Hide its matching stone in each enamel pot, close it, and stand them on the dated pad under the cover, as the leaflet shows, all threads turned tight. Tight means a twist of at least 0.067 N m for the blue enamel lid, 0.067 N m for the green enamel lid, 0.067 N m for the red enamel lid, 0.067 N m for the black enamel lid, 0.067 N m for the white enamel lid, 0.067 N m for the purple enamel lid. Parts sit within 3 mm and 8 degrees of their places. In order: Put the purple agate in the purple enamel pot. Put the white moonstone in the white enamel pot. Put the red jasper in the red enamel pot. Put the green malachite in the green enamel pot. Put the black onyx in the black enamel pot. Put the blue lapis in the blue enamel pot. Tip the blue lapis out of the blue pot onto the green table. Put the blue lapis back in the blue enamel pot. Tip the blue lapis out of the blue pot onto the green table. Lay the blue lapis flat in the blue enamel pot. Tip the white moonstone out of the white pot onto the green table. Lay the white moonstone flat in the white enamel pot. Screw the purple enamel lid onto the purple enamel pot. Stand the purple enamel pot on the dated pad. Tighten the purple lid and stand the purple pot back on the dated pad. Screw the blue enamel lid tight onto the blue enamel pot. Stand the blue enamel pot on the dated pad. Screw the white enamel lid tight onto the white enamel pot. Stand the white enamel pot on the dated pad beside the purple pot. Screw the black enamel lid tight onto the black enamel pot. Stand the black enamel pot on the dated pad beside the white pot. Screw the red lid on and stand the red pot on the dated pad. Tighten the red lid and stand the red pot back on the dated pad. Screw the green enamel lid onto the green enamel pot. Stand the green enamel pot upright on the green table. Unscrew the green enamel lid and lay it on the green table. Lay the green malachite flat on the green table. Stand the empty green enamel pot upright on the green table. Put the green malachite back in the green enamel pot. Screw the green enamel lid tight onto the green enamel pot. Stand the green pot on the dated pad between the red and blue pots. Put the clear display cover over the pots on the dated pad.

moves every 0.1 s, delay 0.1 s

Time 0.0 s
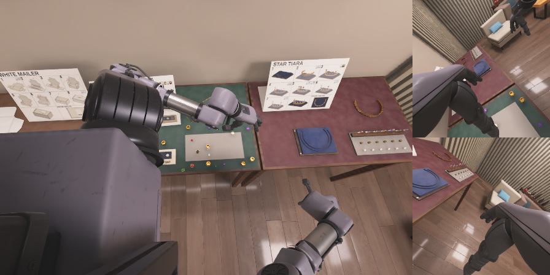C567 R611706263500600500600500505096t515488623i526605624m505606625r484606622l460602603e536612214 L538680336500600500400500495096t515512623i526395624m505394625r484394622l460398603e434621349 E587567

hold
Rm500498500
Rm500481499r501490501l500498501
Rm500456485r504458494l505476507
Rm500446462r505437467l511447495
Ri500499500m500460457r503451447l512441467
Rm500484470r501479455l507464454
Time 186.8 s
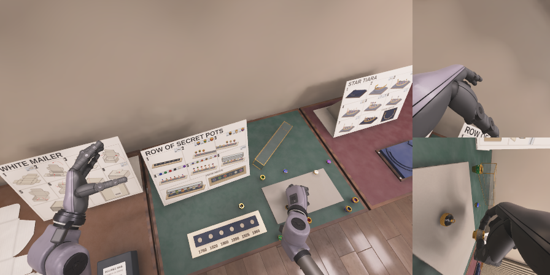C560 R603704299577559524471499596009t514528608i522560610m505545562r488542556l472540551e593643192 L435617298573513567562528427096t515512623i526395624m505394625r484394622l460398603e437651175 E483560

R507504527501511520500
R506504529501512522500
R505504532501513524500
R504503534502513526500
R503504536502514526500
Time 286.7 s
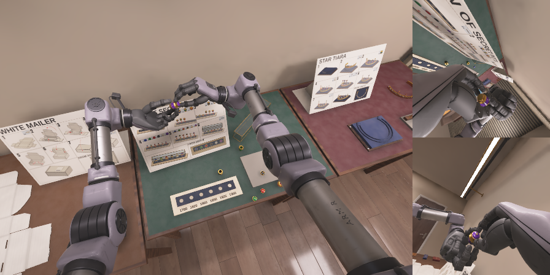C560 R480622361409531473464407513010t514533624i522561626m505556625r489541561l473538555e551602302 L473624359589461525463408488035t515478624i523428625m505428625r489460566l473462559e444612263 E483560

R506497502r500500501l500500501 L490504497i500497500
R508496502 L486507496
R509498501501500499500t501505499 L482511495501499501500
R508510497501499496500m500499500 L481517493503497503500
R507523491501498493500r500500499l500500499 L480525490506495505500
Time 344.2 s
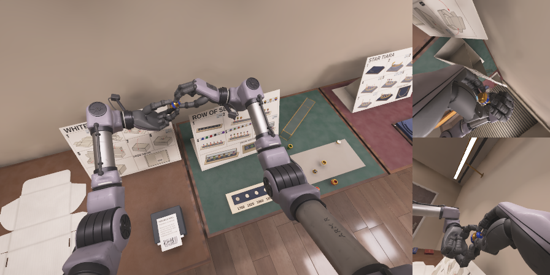C559 R480626359411540479456413520011t514534624i522562625m505560625r488543556l472541551e556624289 L474628357588461525465408482032t515476624i523430626m505430625r489460566l473462559e446619259 E483560

Rt503515495i499491497
R501500500500499500500
Rt502514496m500495498 L500500499
Rt502513496i499492497
hold
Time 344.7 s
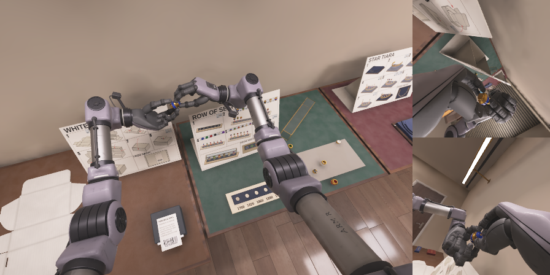C559 R481626358411540478457410511011t515534624i522562625m505560625r488543556l472541551e555619293 L473628357589462525463408489032t515476624i523430626m505430625r489460566l473462559e445616261 E483560

Rm500496498
hold
hold
R499500500500499500500 L500501500501499500500t500499500i500503500m500502500
R499500500499499500500 L500502500t500495500i499506500m500505500
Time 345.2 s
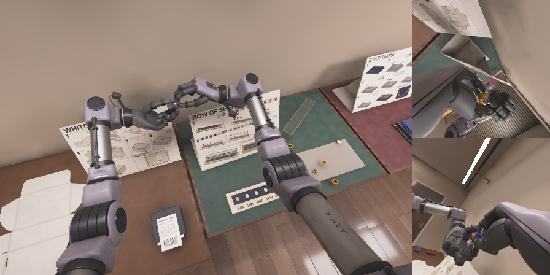C559 R481626358411540478457410511011t515534624i522562625m505560625r488543556l472541551e555619293 L473628356589462525463408489032t515476624i523430626m505430625r489460566l473462559e445616261 E483560

R499499500498499499500t501514495m500495498 L500502500502499500500i499506500m500505500
L500501500502499500500t500496500m500505500
R499499500498500499500 L500501500502499500500t501500500m500501500
Rt502515495i499491497m500494497 Lt501493499i500505499m500503499r500500499l500500499
R500500500498501500500t503517494i499490497 L500500500501499500500t501488497i499507498m500505498r500500497l500500497
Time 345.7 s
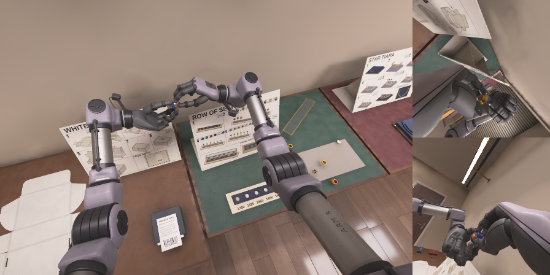C559 R480626358412540476456411513011t514534624i522561625m505560625r488543556l472541551e554619293 L473629356589461525464408485021t515472624i522436626m505436625r489460566l473462559e445618260 E483560

Rm500493497 L500499500502499501500t501491498i500505499m500503499
R500500500499501500500 Lt501491498i499506498m500504499r500500497l500500498
R500500500498501499500 L500499500502499500500i499507498r500500497l500500498
R500500500494503498500 L500499500505498501500l500500498
R500500499490505498500 L500500500508496502500t500492498i500506498m500502499r500500497l500500498
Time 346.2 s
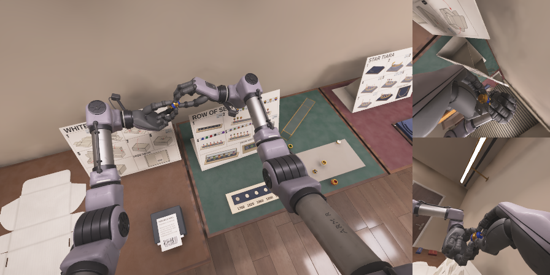C559 R480626358412540476456412516011t514534624i522561625m505560625r488543556l472541551e555620292 L473628357589461525465408482018t515470624i522437625m505438625r489460562l473462556e446619259 E483560

R500501499485507497500 L500500499511495503500t500494498i500505499l500499498
R500501500482508495500 L500500499513494504500t500495499i500504499m500501500r500499498
R500500500479510494500 L500500500516492504500t500496499
R500500500476512493500t503515495m500494497 L501500500518491504500r500499500
R500500499474513493500 L501500499520490505500t500495499m500502499
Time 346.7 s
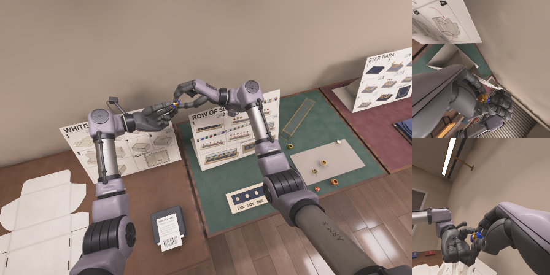C559 R480626358412541476453423544011t514534624i522561625m505560625r488543556l472541551e556630284 L473628356589461526473412461018t515470624i522437626m505437625r488459558l473461553e449627254 E483560

R499500499472514492500 L500499499522489506500
R499499499469516492500 L500499500523488506500
R500499499468517492500 L500500500524488506500
R500499500467517491500 L501500500525488506500
R499499500466516491500t503516494m500493497 L500501500526488507500
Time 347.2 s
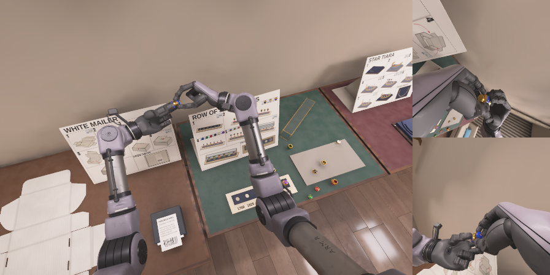C559 R480626358412541478462463585011t515534624i522561625m505560625r488543556l472541551e551639272 L474628356588460527492432427018t515470624i522437626m505437625r488459558l473461553e454636245 E483560

R499500501466516491500 L500501500525488507500
R499500500466516490500 L500501499525487506500
R499499500466516490500t503517494 L501501499525487506500
R499499501467516490500 L500500500525488506500
R499499501468515491500t503518494i499490496 L500501500524489507500
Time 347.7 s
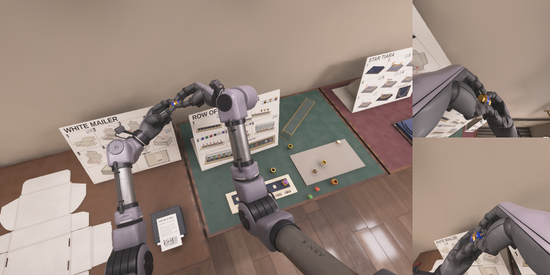C559 R480625358412542479488524596011t514534624i522561625m505560625r488543556l472541551e538636271 L474628356587458528517472406018t515471624i522437625m505437625r488459558l473461553e457640239 E483560

R498498501470513491500 L500501500522490506500
R499499500471512492500 L501502499521490506500
R499499500474512492500t505519494m500492497 L501501500519491505500
R499499500477511493500t506520493i499489496m500490496 L501501500517492505500
R499499501480509494500 L500501500515493504500
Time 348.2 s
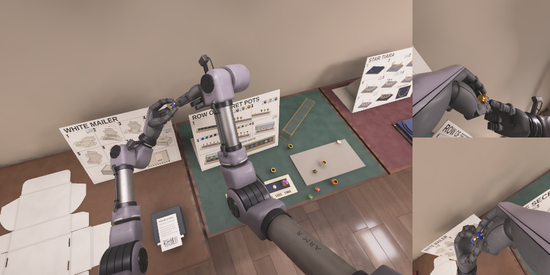C559 R480625358413543478516569571011t513535624i522561625m505561625r488543556l472541551e530626278 L474628356586457527535511407018t516471624i522438625m505437625r488459558l473461553e454638242 E483560

R499499500483507496500t505518493 L500501500513494504500
R499499500487505497500 L500500500510495503500
R499499500492503498500 L500500499506498502500
hold
Lt499497499i500504499m500501500
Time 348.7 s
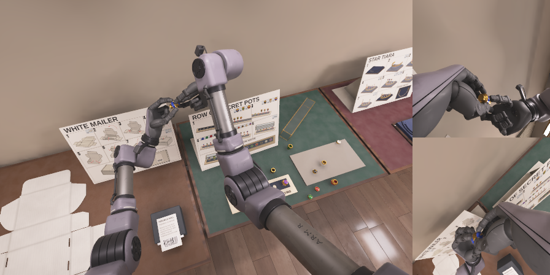C559 R480625358413544477529583548011t515535624i522562625m505561625r488543556l472541551e529619283 L474628356586456528543531415019t515471624i522436626m505438625r488459558l473461553e450633247 E483560

L501501500500500500500r500500501l500500501
Lt500496499i500505499
Lt500495499i500506498
Lt500496499i500505498
R500500500501500500500 Lt500499500i500502500
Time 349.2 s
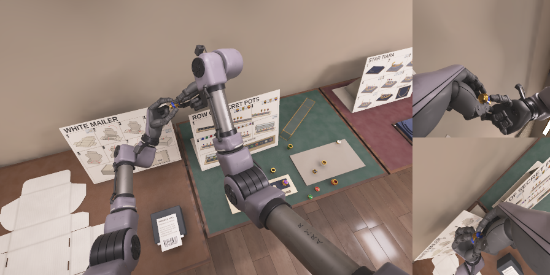C559 R480625358413544477530583547011t515535624i522562625m505561625r488543556l472541551e529619283 L474629356586456527543531415019t515470624i522436626m505438625r488459559l473461554e450633248 E483560

L500500500499501500500t500501500i500499500m500499500
R500500500501499501500
R500500500502499501500 L500500500498501499500t500502500i500499500m500499500
R500500500507497502500t502518494 L501500500494503498500t500502500m500499500
R500500500513494503500 L501500499490505497500t500504500i500497500m500497500
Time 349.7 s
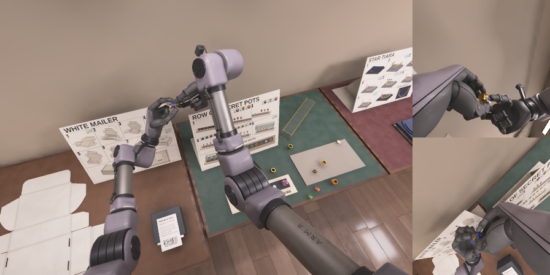C559 R480625358413544477528582549011t516535624i522562625m505560625r488543556l472541551e529619283 L474629356586456527542530414021t514471624i522434626m505436625r488459559l473461554e450633247 E483560

R500500499519491505500 L500500499486507496500t500505500i501494499m500494500r500501502l500501501
R500500499524489507500 L499499500482508495500t500503500r500501504l500501503
R500501499529486508500t502518494i499489496m500493497 L499499500478510495500t501501500i500498500r500501505l500501504
R501501500532485509500 L499499500476511494500i500501500
R501501500534483510500 L499499501474512493500i500502500r500500502l500500502
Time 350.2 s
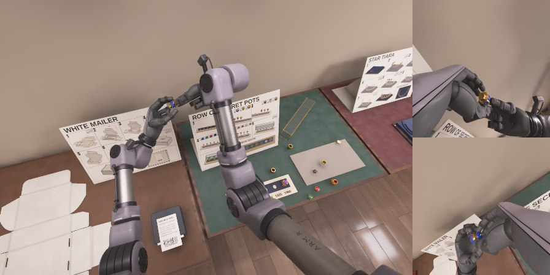C559 R480625358413544478510561579011t515534624i522561625m505560625r488543556l472541551e531628276 L474629356586458527531502405032t514476624i523428625m505430625r489460563l473462557e455639240 E483560

R501501500537482511500t503516495i499490497 L500499501471513492500r500500501
R501501500540481512500 L500499501469514491500r500500501l500500501
R501501500540481512500 L500499501469514491500
R501500500540481512500t502516495m500494497 L499499501469515492500
R501501501541481512500t502515495 L499499501469515492500
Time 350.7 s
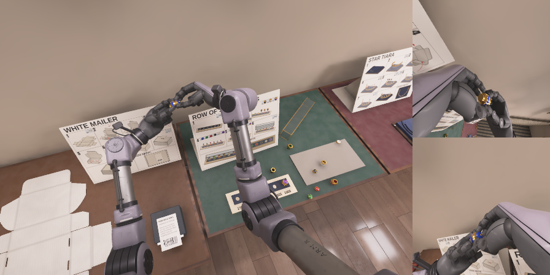C560 R477628357412543477474498597011t515534624i522562625m505560625r488543556l472541551e541640270 L471630355587459528506452412031t515476624i523430625m505430625r489460566l473462559e455641240 E483560

R500501501541480512500i499491497 L499500501469515492500
R500501501538481511500t501514496 L500500501471514492500
R501500501535482511500m500495498 L499499501473513492500
R501500501534483510500 L500499501474513493500
R501499501531485509500 L500500501477512494500
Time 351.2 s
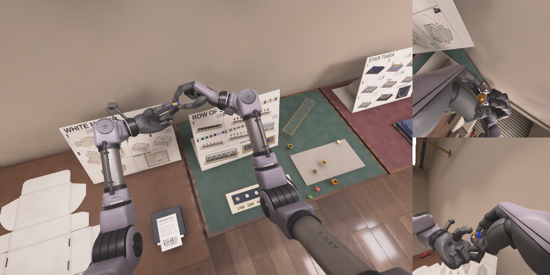C559 R480626358412541477454434559011t515534624i522561625m505560625r488543556l472541551e555634279 L474628356588460527477416450031t515476624i523430625m505430625r489460566l473462559e451630250 E483560

R500498501527486508500t502513496i500492497 L499499501480511495500
R501499501522488507500t502512496 L499500500483509496500
R501499501517491505500m500496498 L500499500488506497500
R501499500509495502500i500493498 L501500500493503498500
Rt502514496i500492498m500495498
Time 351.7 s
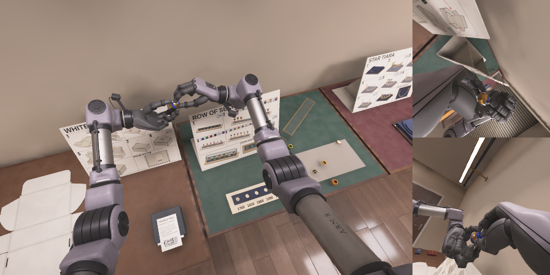C559 R480626358411540476456411513012t514534624i522561625m505560625r488543556l472541551e555619293 L473628357588461525463408485031t515476624i523430625m505430625r489460566l473462559e445618260 E483560

R500500499500499500500t503515495m500494498
Ri499491497
hold
Rt502513496m500495498
Ri500492497
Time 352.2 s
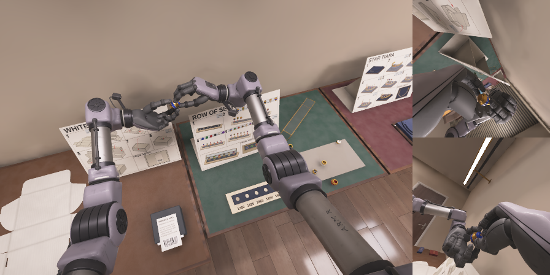C559 R480626358412540476457410510011t515534624i522561625m505560625r488543556l472541551e554617294 L474628357588461525463408488031t515476624i523430625m505430625r489460566l473462559e445617261 E483560

hold
Rt501512496m500496498 Lt500499500i500502500m500502500
R499500500500501501500t501513496 L500501500501500501500t500496500i500505500m500505500
R499501500500502501500 Lt500496500m500505500
R499501500499503501500t502515495m500494497 L499501499501500501500t500496500i500505500m500505500
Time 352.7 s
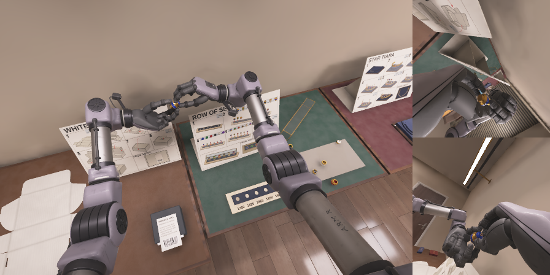C559 R480626358411540476457410510011t514534624i522561625m505560625r488543556l472541551e554617294 L474628357589461525463408487028t515475624i522432625m505432625r489460566l473462559e445617261 E483560

R500501500498502501500t503515495i499491497 L499501499502500501500t499500500i500501500m500501500
R500500500498501500500 Lt500494498i500503499m500503498r500500499l500500499
R500500500498501500500t503516495 L500500501502499500500t501493498i500503499m500503498r500500498l500500498
Lt501491498i500505499m500504499r500500497l500500497
R500500500499501500500 L500500500501499500500t501491498m500504499r500500497
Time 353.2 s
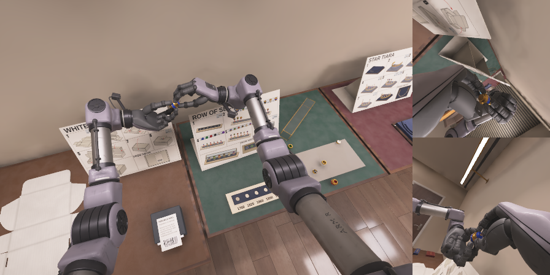C559 R480626358410538478458410514011t515534624i522561625m505560625r488543556l472541551e555620292 L473629356589462524464408485019t515471624i522436625m505437624r489460565l473462558e445617260 E483560

R500500500499501499500 L500499500502499501500t501490498i500506498r500500497l500499498
R500500500498501499500 L500499500502499501500t501489497i499507498m500504499r500499498l500499498
R500500500494503499500 L500500499504498501500t501488497i499508498m500505499r500499498
R500500500490505498500 L500499500507497502500t501487496m500505498r500499498l500499498
R500500499487506496500 L500500499510495503500t501485496i499509498m500506498r500499497l500499498
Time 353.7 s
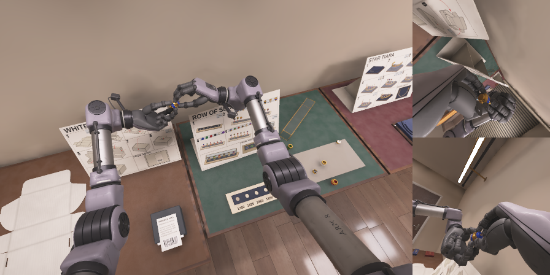C559 R480626359410538478457412519011t515534624i522561625m505560625r488543556l472541551e555623290 L473628357589462525466408480017t515470624i522436625m505439624r489459561l473461555e446620259 E483560

R500500499484508495500 L500500499513494503500t501488497i499508498m500505498l500499498
R500500500480510495500 L500500499515493503500t501490498i499507498m500504499r500499498l500499498
R500500499477511494500 L500500499517492504500t500493498i500506498m500503499r500499498
R500500500475512493500 L500500500519491505500t500495499i500505499m500502499
R500500500474513493500 L500500500520490505500t499497499i500504499
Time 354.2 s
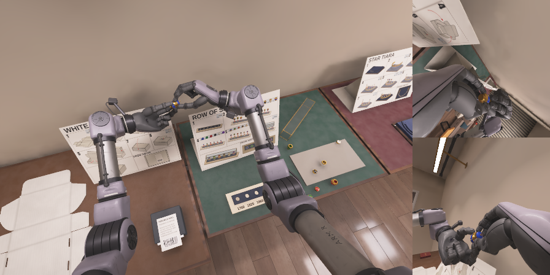C559 R480626358411540479455427551011t515534624i522561625m505560625r488543556l472541551e556633280 L473628356589461525475414456017t515469624i522436626m505438625r488457557l472460552e449628252 E483560

R500500500472515493500 L500500500522489506500t499498499i500503499m500501499r500501502l500501501
R499499499470515492500 L501500499522489506500m500501500r500501503l500501502
R499499499469515492500 L501500499523489506500t500498500r500501503l500501503
R499499501469515491500 L500499500524488506500t501494499i500506499m500502499
R499500500468516491500 L500500500524488506500t501491498i499507498m500504498r500500499l500500499
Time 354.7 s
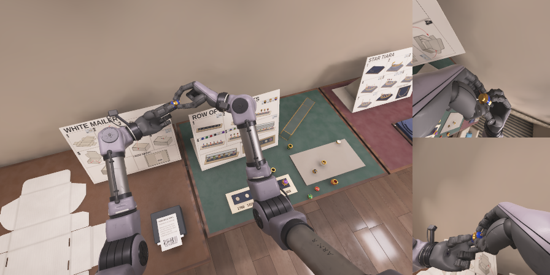C560 R477628357411542480465469588011t515534624i522561625m505560625r488543556l472541551e546642270 L471630355588461527495436424019t515471624i522435625m505438625r488458559l473461553e453638243 E483560

R499499500468516491500 L500500499523488506500t500492498r500499498
R499500500469515491500 L500501499523489506500t500495499i500505499m500503499r500499498l500499498
R499500501470514491500 L501501500523489506500
R499500501470513491500 L500501500522489505500t500496499m500502499
R499499501472513492500 L500500500521490505500t500497499i500504499
